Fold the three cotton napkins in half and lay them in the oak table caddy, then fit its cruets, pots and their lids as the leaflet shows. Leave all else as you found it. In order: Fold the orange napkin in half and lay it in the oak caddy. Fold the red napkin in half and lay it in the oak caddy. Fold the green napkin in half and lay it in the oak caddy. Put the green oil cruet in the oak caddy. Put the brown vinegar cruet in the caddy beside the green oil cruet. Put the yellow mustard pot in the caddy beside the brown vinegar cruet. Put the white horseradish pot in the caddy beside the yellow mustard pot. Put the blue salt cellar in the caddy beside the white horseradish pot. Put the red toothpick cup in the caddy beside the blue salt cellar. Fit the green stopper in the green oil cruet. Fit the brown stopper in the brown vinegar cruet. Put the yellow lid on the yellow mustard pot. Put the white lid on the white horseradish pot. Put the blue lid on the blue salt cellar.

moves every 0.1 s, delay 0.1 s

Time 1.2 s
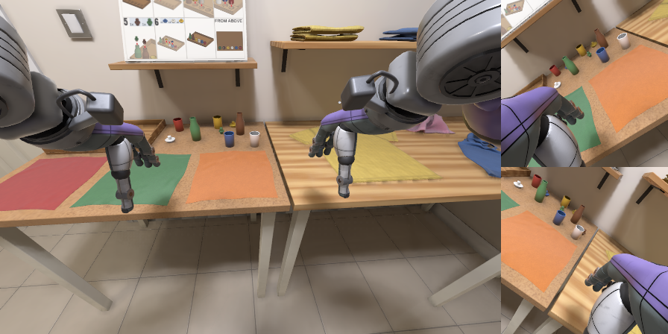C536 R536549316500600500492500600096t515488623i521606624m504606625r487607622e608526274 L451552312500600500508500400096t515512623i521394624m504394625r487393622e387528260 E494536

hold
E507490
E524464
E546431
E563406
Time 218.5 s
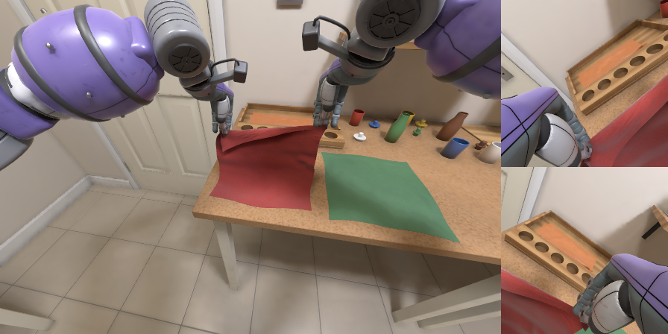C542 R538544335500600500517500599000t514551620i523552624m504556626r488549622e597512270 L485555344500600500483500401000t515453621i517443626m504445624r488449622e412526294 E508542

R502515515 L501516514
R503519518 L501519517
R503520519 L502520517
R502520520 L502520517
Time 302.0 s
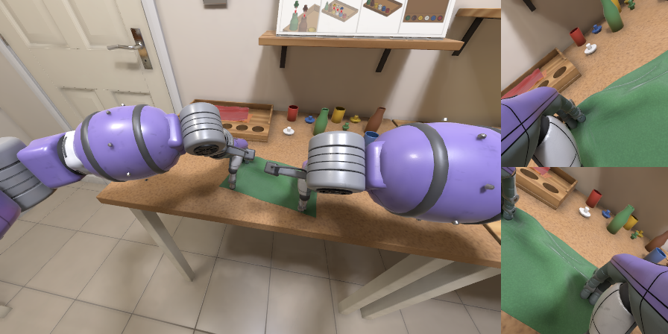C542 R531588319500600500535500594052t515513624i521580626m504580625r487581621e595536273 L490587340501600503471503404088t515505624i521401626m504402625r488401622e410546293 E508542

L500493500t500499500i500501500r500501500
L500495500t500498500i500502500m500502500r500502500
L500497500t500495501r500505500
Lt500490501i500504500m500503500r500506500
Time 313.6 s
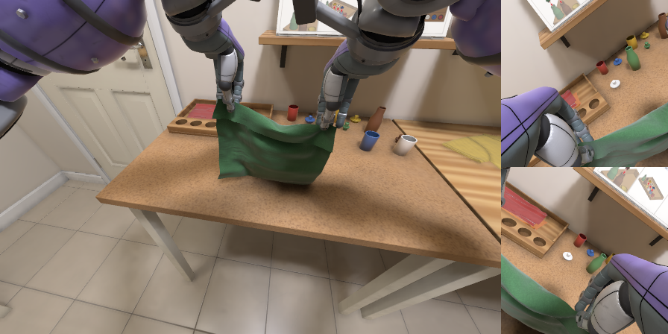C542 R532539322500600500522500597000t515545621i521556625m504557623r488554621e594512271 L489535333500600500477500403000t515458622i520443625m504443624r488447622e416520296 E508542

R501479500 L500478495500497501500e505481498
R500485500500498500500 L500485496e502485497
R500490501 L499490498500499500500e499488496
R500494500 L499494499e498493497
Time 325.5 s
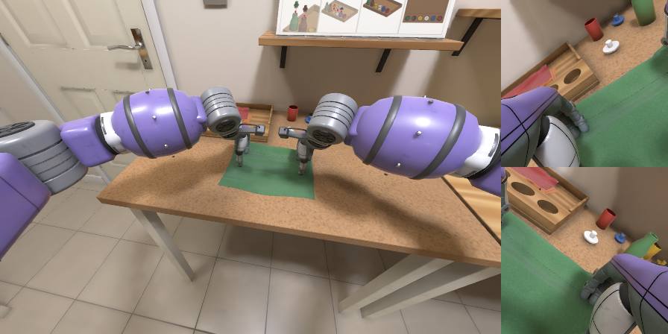C542 R536588349500600500518500598048t515515625i521579626m504579625r487579622e590538277 L492588358500600500481500402049t515485624i521421625m504421625r487421622e420542299 E508542

Rt501505500i500497500m500499500r500494500 Lt501495500i500503500m500501500r500506500
Rt501510499i500495500m500498500 Lt501490499i500505500m500502500
Rt501513498i500494499m500497499
Rt501513498i500493499m500495500r500497500 Lt501490499i500506499m500503500r500502500
Rt500507499m500495500r500496500 Lt500493499i500507499m500504500r500503500
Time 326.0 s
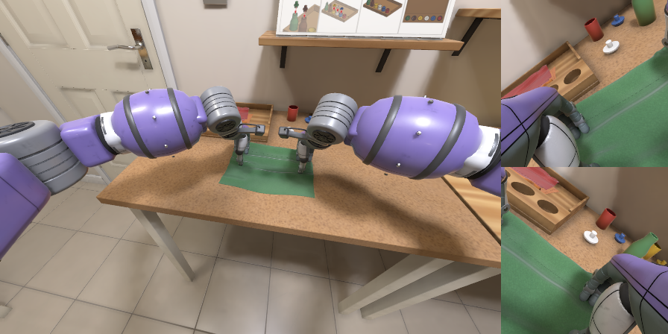C542 R536588349500600500518500598038t515523624i521575625m504577625r487573622e590538277 L492588358500600500481500402040t516478624i521423625m504423625r487426622e420542299 E508542

Rt500502500r500496500
Rt499491502i500502501m500498501r500502500 Lt500496500i500504500m500504500r500503500
Rt499492502i500501501m500498501r500502500 Li500503500m500504500r500503500
Rm500498500 Lm500504500r500503500
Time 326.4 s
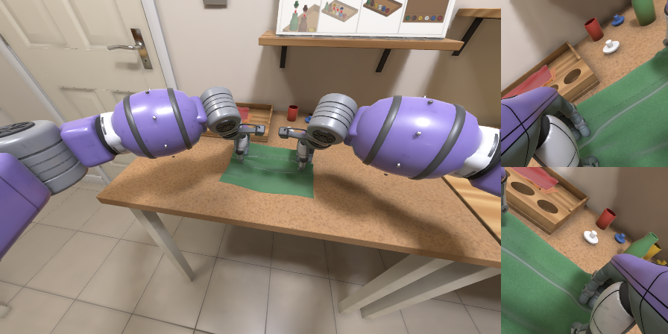C542 R536588349500600500518500598029t516528623i521570625m504574625r487570622e590538277 L492588358500600500481500402028t516471623i521430625m504425625r488429622e420542299 E508542

R500502499t500499500i500498500m500497500r500498500 Lt500498500i500503500m500504500r500503500
Rt500504499m500498499r500494500 Lr500503500
Rt501508498i500495499m500498499 Lt500498500i500502500m500503500r500503500
Rt501513497i500493498m500497499 Lt500497500i500503500m500503500r500503500
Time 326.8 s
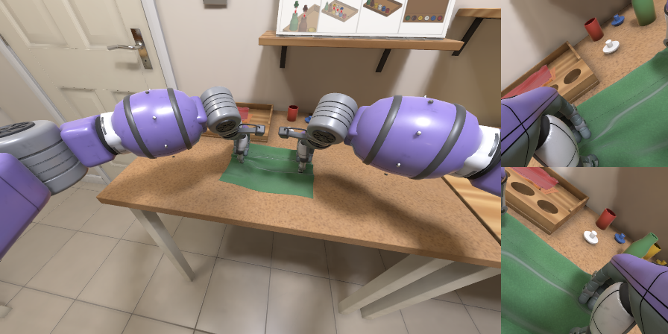C542 R536588349500600500518500598032t515524624i521571626m504571625r487570622e590538277 L492588358500600500481500402023t516469623i521432625m504429625r488433622e420542299 E508542

Rt501513497i500491498 Lt500496499i500504499m500503499
Rm500498500 Lt500493498i500506499m500504499r500502500
Rt500505499i500496500m500497500r500499500 Lt500496499i500504499r500502500
Rt500503500i500497500r500498500 Lt500499500i500502500m500502500
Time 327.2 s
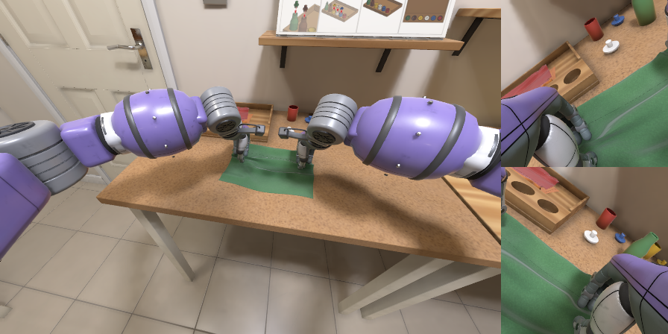C542 R536588349500600500518500598013t516538621i521563624m504569624r487566622e590538277 L492588358500600500481500402016t516465622i521435624m504433624r488436622e420542298 E508542

Rt499490504i500502502m500497501r500499500 Lt500499500i500502500r500502500
R500501500500501500500t499489503m500497501 Lt500498500m500502501
Rt499496502i500501501m500500501r500497500 Lt500496499i500504499m500502500
Rt500498500m500499500r500499500 Lt500495499i500504499m500503500r500501500
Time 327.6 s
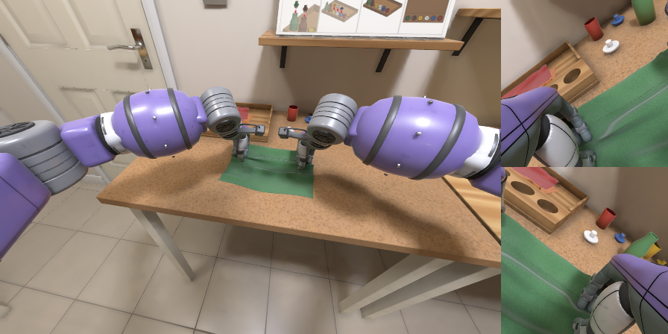C542 R536588349500600500519500598017t515533624i521562625m504567625r488565622e590538277 L492588358500600500481500402011t516463622i521438624m504435624r488438622e420543299 E508542

Rr500497500 Li500504500r500502500
Rt500504499i500497500m500498500r500496500 Li500502500
Rt501509498i500495499m500497499 Lt500498500i500502500m500503500r500502500
Rt501513497i500493498m500496499 Lr500502500
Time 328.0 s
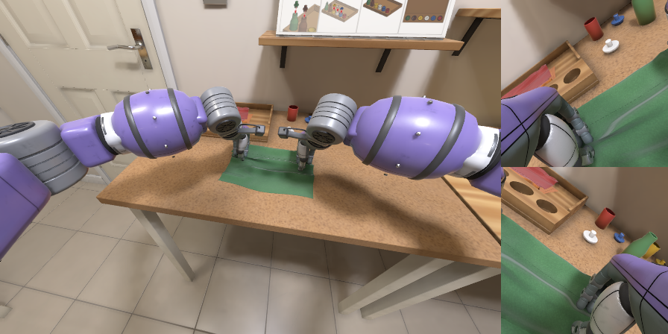C542 R536588349500600500519500598017t515532624i521562625m504566625r487562622e590538277 L492588358500600500481500402003t516458621i521442624m504437624r488440622e420543299 E508542

Ri500493498m500496499r500498500 Lt500498500i500502500m500503500r500502500
Rt500507498 Lt500496499i500503500m500503500r500502500
Ri500496499m500497500r500498500 Li500503499r500502500
Rt500505499r500498500 Lt500495499i500504499m500503500r500502500
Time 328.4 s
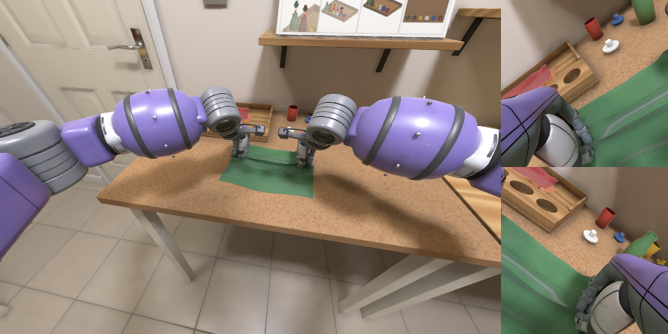C542 R536588349500600500519500598002t516542622i521556624m504561624r488558622e590538277 L492588358500600500481500402001t516457621i521443624m504440624r488442622e420542298 E508542

Rm500498500 Lt500495498r500502500
Rt500505498i499495499r500498500 Lm500502499
Rt500506498m500498500r500498500 Lt500494498i500506498m500502499r500502500
hold
Ri500494498m500498500
Rt501507498r500499500 L500501500
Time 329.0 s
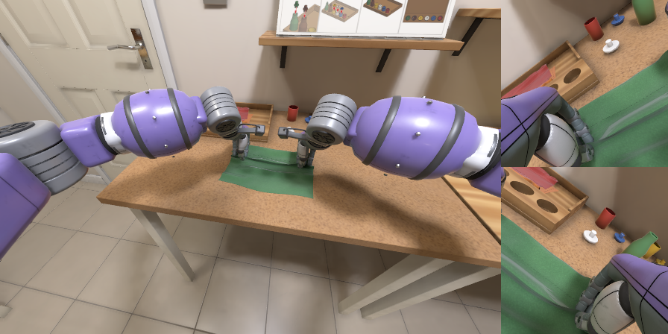C542 R536588349500600500519500598000t516543622i521556625m504557624r488555622e590538277 L492588358500600500481500402000t516456622i521443624m504444623r488446622e420542299 E508542

Ri500493498 Lm500501500
Rr500499500
Rt500507497m500499499r500499500
Rt500508497i500492498r500498500
R500500500m500499500 L500500500
R500498500r500499500 L500498500
R499494500m500499500 L501494500
R499489501t501509497 L501489500500501500500e500491501
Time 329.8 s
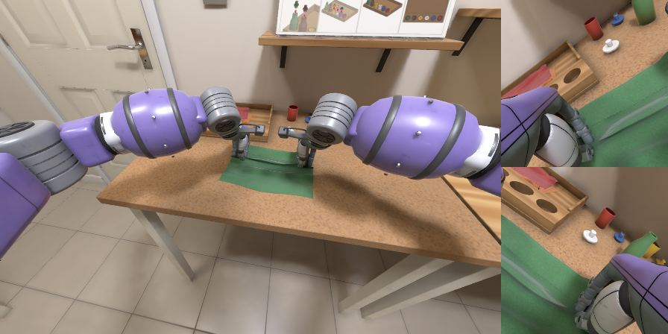C542 R536588349500600500519500598000t516543622i521555625m504556624r488552622e590537277 L492588358500600500481500402000t516456622i521443624m504444624r488446622e420542298 E508542

R499484500r500499500 L501484500
R500480500m500499500 L500479500
R500478500i499492497 L500477499
R500477500 L500476499
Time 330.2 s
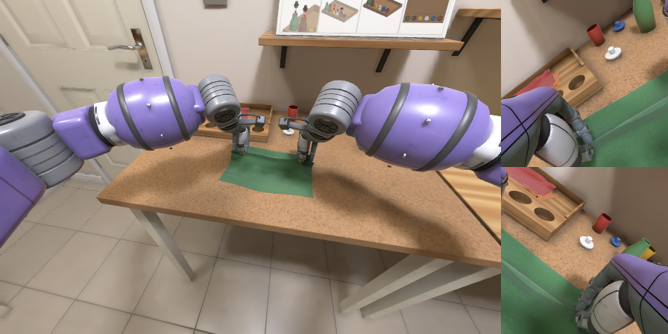C542 R536582349500600500519500598000t515544622i522556625m504555624r488552622e590534277 L492582358500600500480500402000t516456622i521443624m504444624r488446622e420539299 E508542

R499476499m500499500 L500477499
R499477498 L500477498500499500500
R499477498500499500500 L500477498
R500477498t501509497i499491497 L500477497
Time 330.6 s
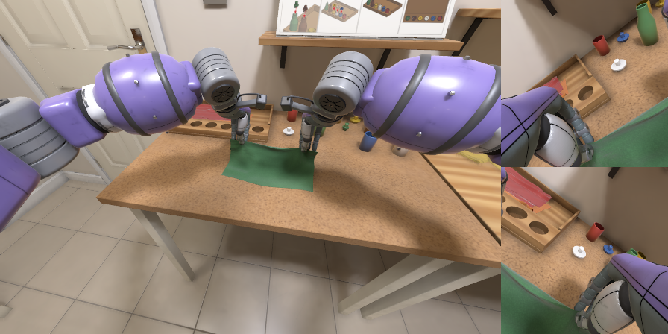C542 R535572349500600500519500598000t515544622i521556625m504555624r488552622e590530277 L492572357500600500481500402000t516456622i521443624m504444624r488446622e420535299 E508542

R500477498 L499477497e500486500
R500478497 L499478496e500485500
R499478496m500499500r500499500 L499479495r500501500
R499479494 L499479494500499500500
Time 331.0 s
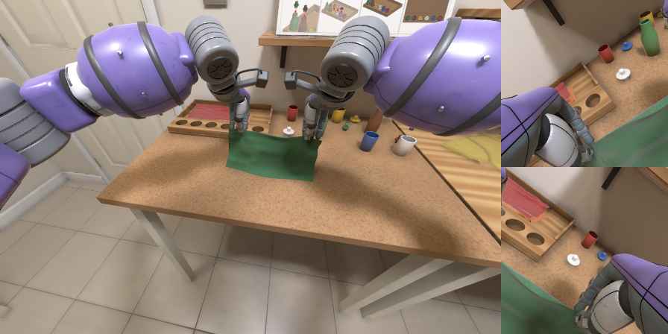C542 R535562348500600500518500598000t515544623i521556626m504555624r488552622e590525277 L492562356500600500481500402000t515456622i521443624m504444624r488446622e420529299 E508542

R499478493500499500500m500498499 L499478493
R499479491t501510496 L499478491
R499481492i499490496 L499481491
R499485493 L499485493
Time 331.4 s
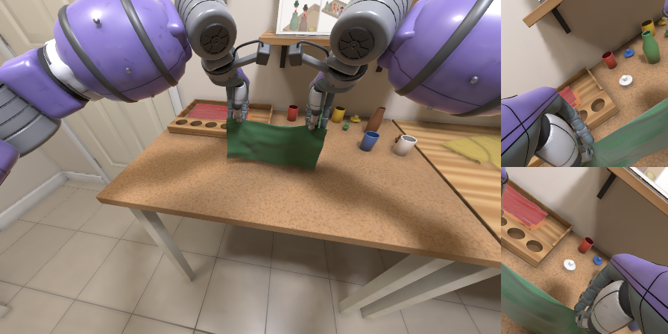C542 R535553345500600500517500598000t515544623i521556626m504554624r488551622e590521276 L491553353500600500482500402000t515456622i521443624m504444624r488447622e420525299 E508542

R499489495 L499490495
R500493497 L500493497
R500497499 L500496498
R500499500
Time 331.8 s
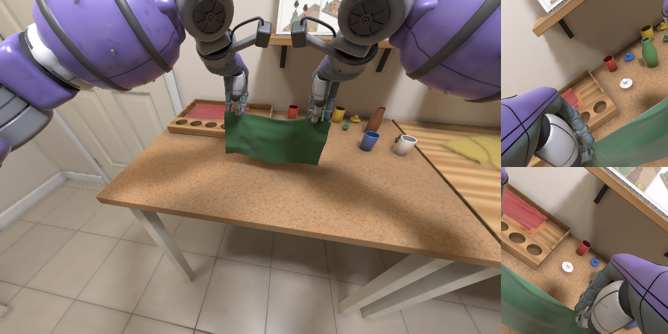C542 R534547342500600500517500598000t515544623i521555626m504554624r488551622e590518276 L491548350500600500482500402000t515456622i521443624m504444624r488447622e419522298 E508542

hold
hold
hold
hold
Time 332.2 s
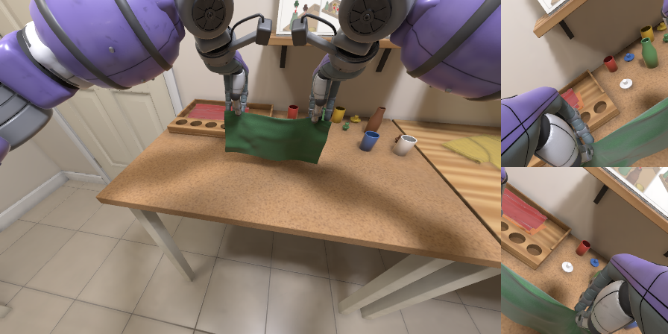C542 R534547342500600500518500598000t515544623i521555626m504554624r488551622e590518276 L491547350500600500482500402000t515456622i521443624m504444624r488447622e419522298 E508542

hold
hold
hold
hold
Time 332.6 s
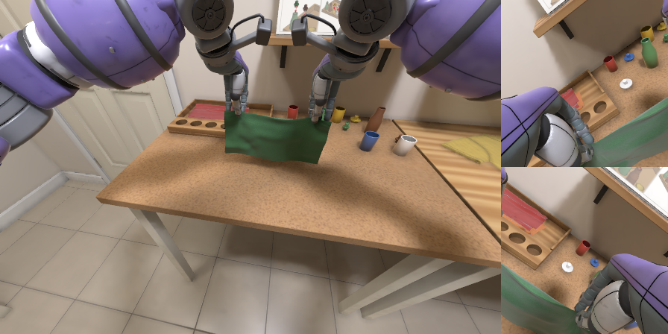C542 R534547342500600500518500598000t515544623i521555626m504554624r488551622e590518276 L491547350500600500482500402000t515456622i521443624m504444624r488447622e420522298 E508542

R500501500 L500501501
R500503500 L500503501
R500506501 L500506501
R500508501 L500508501
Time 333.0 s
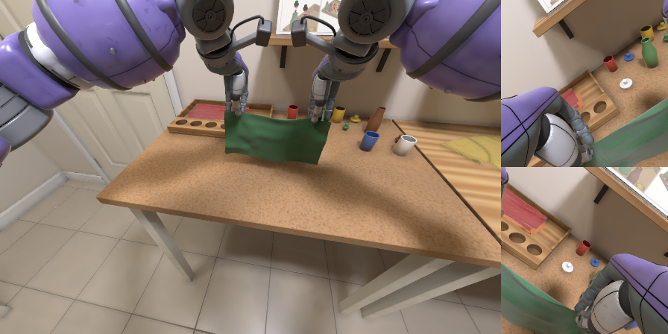C542 R534548342500600500517500598000t515544623i521555626m504554624r488551622e590518276 L491548350500600500482500402000t515456622i521443624m504444624r488447622e420523299 E508542

R500511502 L500511501
R501513502 L500513502
R501512502 L500512502
R500510502 L500509501
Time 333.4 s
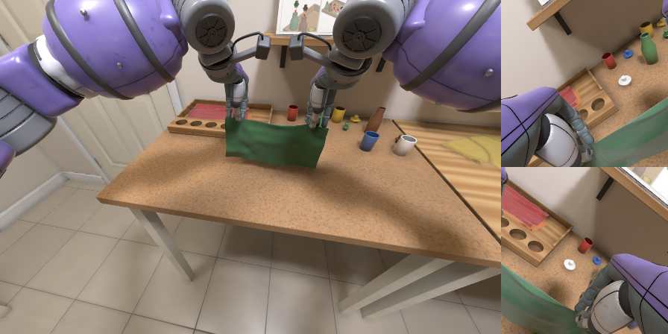C542 R535552343500600500518500598000t515544623i521555626m504554624r488551622e591520276 L491552351500600500482500402000t515456622i521443624m504444624r488447622e419525299 E508542

R500506501 L500506501
R500504500 L500504501500499500500
L501502500e501496500
hold
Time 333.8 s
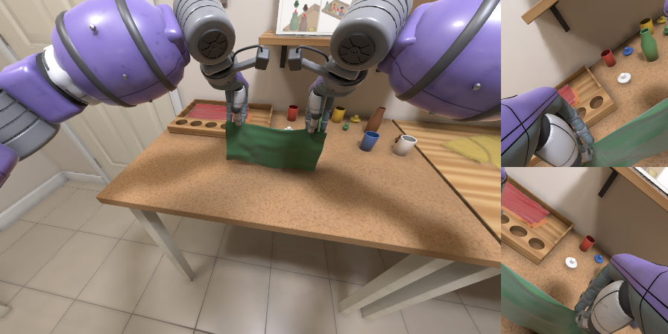C542 R535555343500600500517500598000t515544623i521555626m504554624r488551622e591522276 L491555351500600500483500402000t515456622i521443624m504444624r488447622e419527299 E508542

L500500500
hold
hold
hold
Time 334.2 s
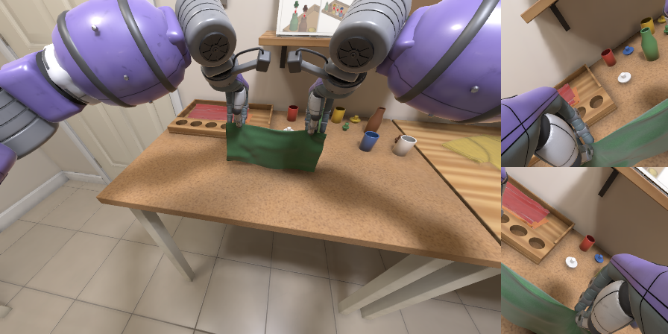C542 R535556343500600500517500598000t515544623i521555626m504554624r488551622e591522276 L491556351500600500483500401000t515456622i521443624m504444624r488447622e419526299 E508542

B501501500
B502504500
B504509500
L499500500 B506515500
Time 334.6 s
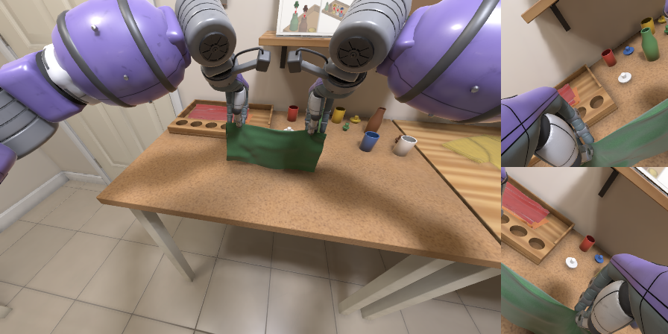C542 R534556344500600500518500598000t515544623i521555626m504554624r488551622e591522276 L491556352500600500483500401000t515456622i521443624m504444624r488447622e418526299 E508542

B509519500
R499500501 B510523500
B512527500
B513530500
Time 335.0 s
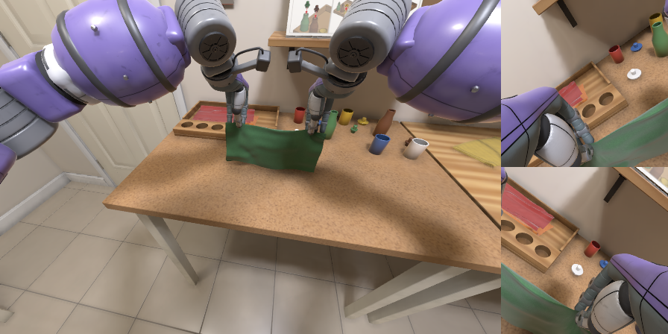C542 R536556348500600500518500598000t515544623i521555626m504554624r488551622e592523280 L492557356500600500483500402000t515456622i521443624m504444624r488447622e420527304 E508542

B515534500
B516535500
B517537500
B517538501
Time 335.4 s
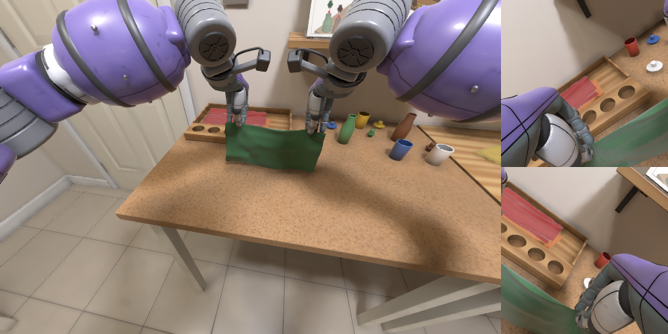C542 R530555344500600500518500598000t515544623i521555626m504554624r488551622e586521277 L487555352500600500483500402000t515456622i521443624m504444624r488447622e414525300 E508542

B517538501
B516537500
B516536500
B515533500
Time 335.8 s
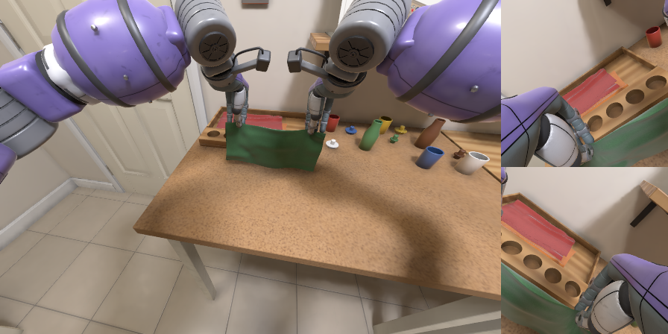C542 R535554345500600500517500599000t515544623i521555626m504554624r488551622e592520278 L492554352500600500484500401000t515456622i521443624m504444624r488447622e420524299 E508542

B514532500
B512529500
B511524500
B509520500
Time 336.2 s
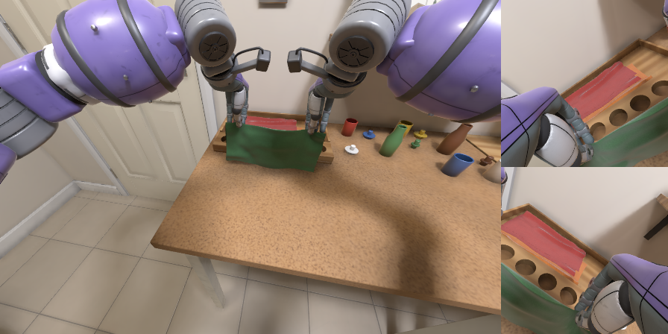C542 R534553343500600500517500598000t515544623i521555626m504554624r488551622e591520275 L490554351500600500483500401000t515456622i521443624m504444624r488447622e418524298 E508542

B507516500
B505512500
B503507500
B504502500
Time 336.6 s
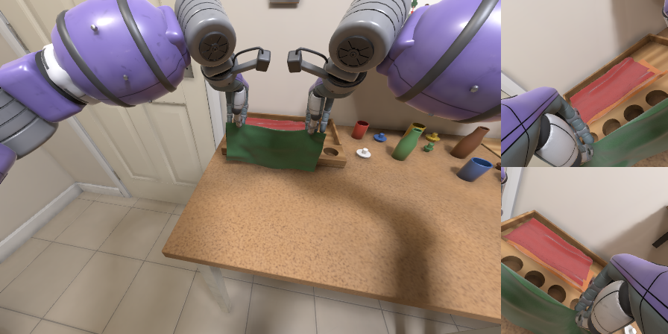C542 R537554344500600500517500598000t515544623i521555626m504554624r488551622e593521277 L493555352500600500483500401000t515456622i521443624m504444624r488447622e421525299 E508542

B513500500
B529499500
B543500501
B550500501
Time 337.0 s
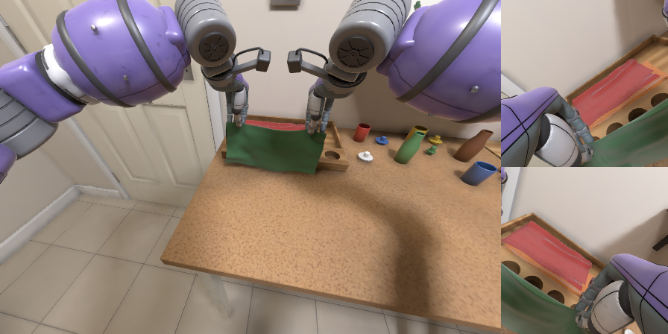C542 R537553345500600500517500598000t515544623i521555626m504554624r488551622e593520278 L493553352500600501483501401000t515456622i521443624m504444624r488447622e421524300 E508542

B547500500
B535500500
B518500500
hold
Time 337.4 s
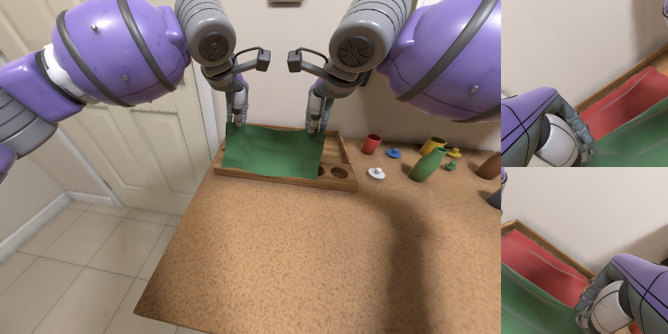C542 R538553346500600499517501599000t515544623i521555626m504554624r488551622e594519278 L494553353500600500484500401000t515456622i521443624m504444624r488447622e422523299 E508542

hold
hold
hold
hold
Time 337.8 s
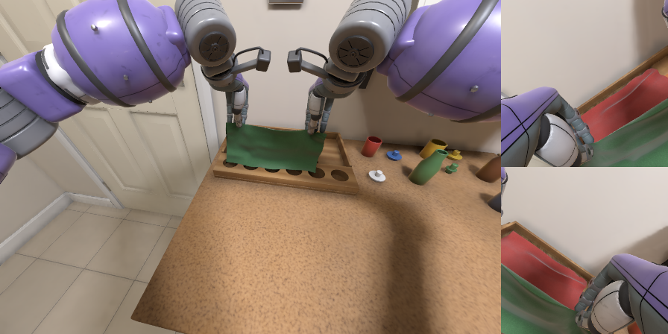C542 R535557345500600500517500598000t515544623i521555626m504554624r488551622e591524278 L491557353500600500483500401000t515456622i521443624m504444624r488447622e419527300 E508542

hold
hold
hold
R500500502 L500500502
R501500503 L501500503
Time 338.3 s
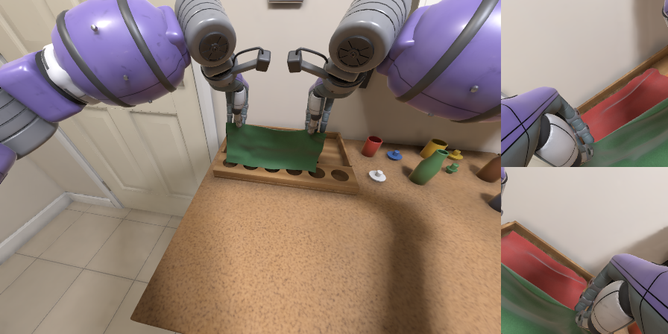C542 R535557345500600500517500598000t515544623i521555626m504554624r488551622e591524277 L491557353500600500483500401000t515456622i521443624m504444624r488447622e419527300 E508542

R502501506 L502501506
R502502510501500500500 L502501510
R502502514 L502502514501500500500
R503502516501500500500 L503502517
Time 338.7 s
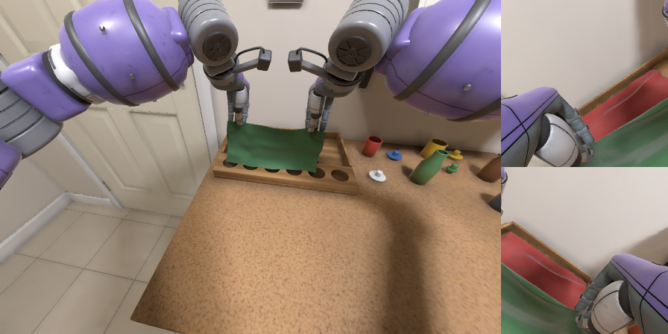C542 R535557348500600500517500598000t515544623i521555626m504554624r488551622e590524278 L492557355500600500483500401000t515456622i521443624m504444624r488447622e420528300 E508542

R503502517502500500500 L504502518502501500500
R503503518 L503502518
R503503518502500499500 L502503518502500499500
R503503518503500499500 L503503518502500499500
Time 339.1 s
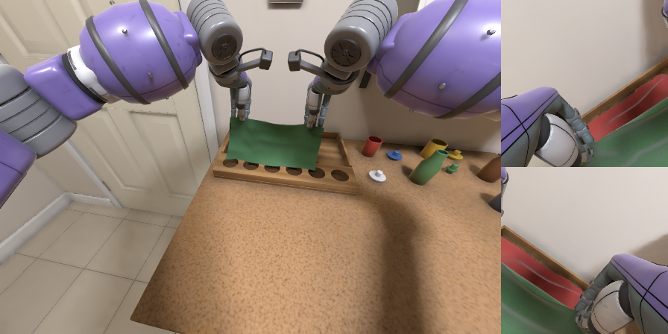C542 R537558355500600502517498598000t515544623i521555626m504554624r488551622e588525280 L493558363500600502482502402000t515456622i521443624m504444624r488447622e424528302 E508542

R503503517 L503504517503500500500
R502504516503500500500 L503505516504500500500
R502506516504500499500 L502507516504500499500
R502509515505500499500 L501509515504500499500
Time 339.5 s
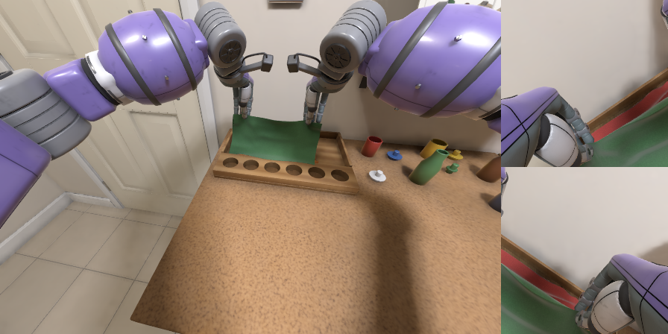C542 R538560363501600505517495598000t515544623i521555626m504554624r488551622e585526282 L494560370501600506482506402000t515456622i521443624m504444624r488447622e427530303 E508542

R502511515505500499500 L502511514504500499500e503504501
R502512514505500499500 L503511514505500499500
R502512513505500500500 L502511513506500499500
R501513512505500500500 L501513513506500499500
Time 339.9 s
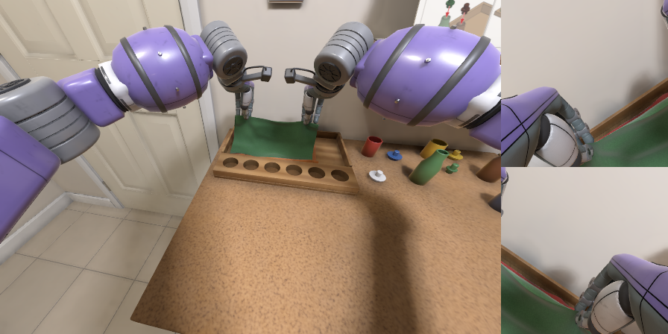C542 R539564369503599512517488598000t515544623i521555626m504554624r488551622e583529283 L495564377502599511482512402000t515456622i521443624m504444624r488447622e429532304 E508542

R502514512506500499500 L501514513506500499500
R502513512506500499500 L502513512506500499500
R502515511506500499500 L502515510506500499500
R501514510506500499500 L501515510506500499500
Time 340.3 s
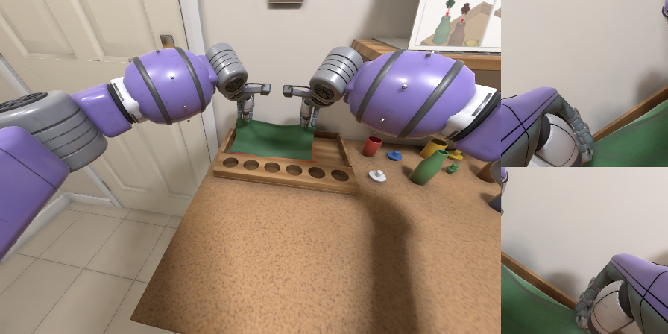C542 R539570375503598520517480597000t515544623i521555626m504554624r488551622e583533284 L496570383503598520482520404000t515456622i521443624m504444624r488447622e430536304 E508542

R501515510506500499500 L501515510506500498500
R501515510506500499500 L502514510506500498500
R501513508505500499500 L501513508504499499500
R501510505504500499500 L501510505503500500500t501494498
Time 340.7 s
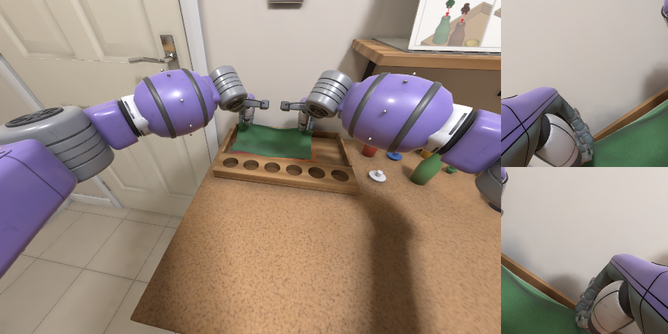C542 R540576380505596528516472594000t515544623i521555626m504554624r488551622e582537284 L497576387505596528483529406000t515456622i521443624m504444624r488447622e430541303 E508542

R501506503 L501507503503500500500
R501505502502500500500 L500505503m500501500
R500502502 Li499506498
hold
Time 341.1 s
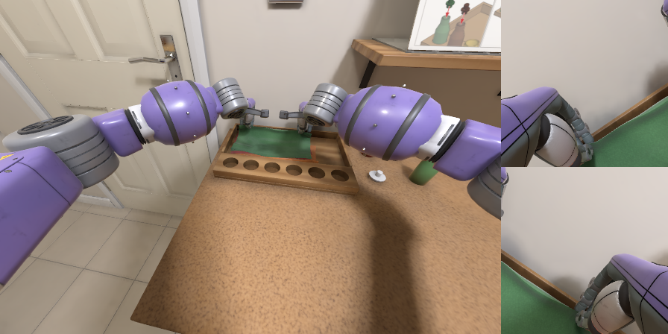C542 R540579382506595532516468593000t515544623i521555626m504554624r488551622e582540284 L497579389505595532483532407000t515456622i521443624m504444624r488447622e431544303 E508542

Li499507498
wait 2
Lm500501500
Lt502493498
Lr500501500
Li500507498
Rt501509497i500491497m500499500 Lt501494498i500507498
Rt501503499i500495498m500500501r500503500 Lt501499499i500504499m501500500r500498500
R500501501t500493501i500502499m500504501r500508500 L500501501501500500500t500507501i500498500m500496501r500493500
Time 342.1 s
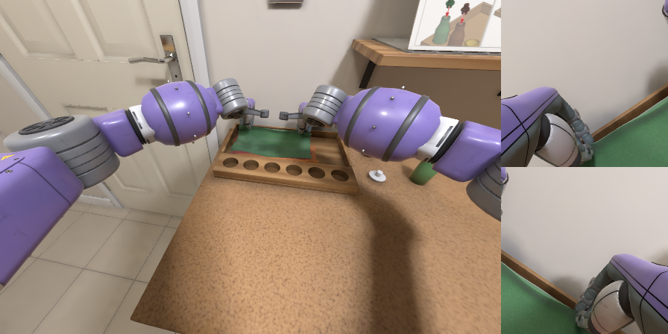C542 R540580382506594532516467593000t515544623i521555626m504554624r488551622e581540284 L497580390505595532483532407000t515456622i521443625m504445624r488448622e431544303 E508542

R500501502t500490501i500505500m500506501 Lt500510502i500497500m500495501r500492500e499497500
R500501502501500500500t500490502r500507500 L500501502t500512502i500494501m499494501r500492500
Rt500491501i500506501m500505501r500507500 L500500502501500499500i500495500m500495500r500494500
R500501501i500504500m500504500 L501501501t500506500i500496500m500496500r500496500
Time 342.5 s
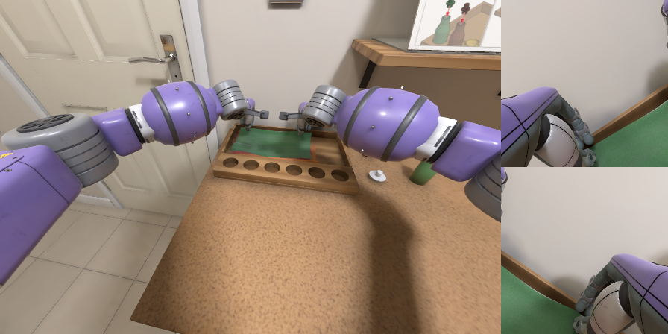C542 R540580382506594533516467593009t515536624i521559625m504560625r488558622e581540284 L497580390505594533484533407009t515465624i521441625m504440625r488440622e431543303 E508542

Rt500494500i500505500m500505500r500506500 Lt500504500i500496500m500496500r500496500
R500501501 L501500501t500503500
R500500500501500500500t500498500 Lm500498500
R500500500 Li500499500
